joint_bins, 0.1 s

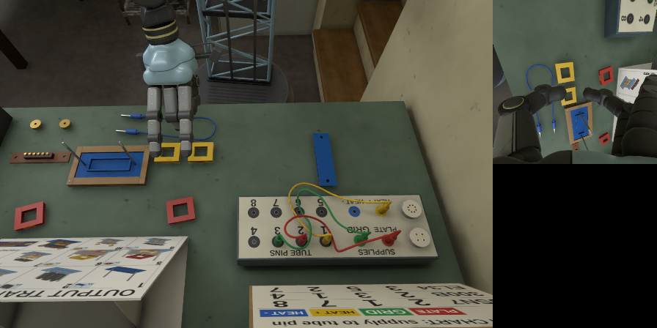R joints 8 46 6 113 57 8 -60, 734 12 137, 30 16 -94, 95 -2 30, 27, tips 0 -26 158, 30 122 159, 0 24 160, -30 125 157. Torso joints 703. Camera 1130 192 678, -48 -7 -88, -12 99 -2

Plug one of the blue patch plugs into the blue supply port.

127 128 120 128 113 133 119 46 128 128 128 128 128 128 128 128 128 128 128 128 128
